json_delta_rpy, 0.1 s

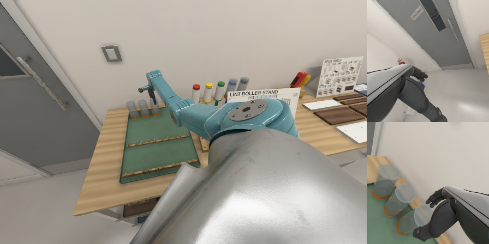R 609 -542 137, 0 0 -100, 83 -55 0, 68, tips 15 5 124, 21 89 126, 4 89 126. L 458 334 529, 0 0 -100, -100 0 0, 96, tips 15 12 123, 21 -106 124, 4 -106 125. Base. Head -58 46. Camera 78 -69 619, 37 -59 -72, -85 -53 0

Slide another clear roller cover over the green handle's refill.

{"right": {"position": {"x": 0.3, "y": -0.3, "z": -5.2}}}
